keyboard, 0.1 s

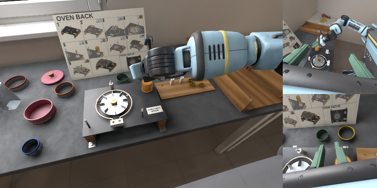R -14 355 434, -32 68 66, 90 0 44, 27. L -296 65 234, 92 32 24, 25 0 -97, 110. Base. Head -14 49. Camera 1284, 0 75 66, 100 0 0

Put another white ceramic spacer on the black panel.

R> d22 f2 w5 e1
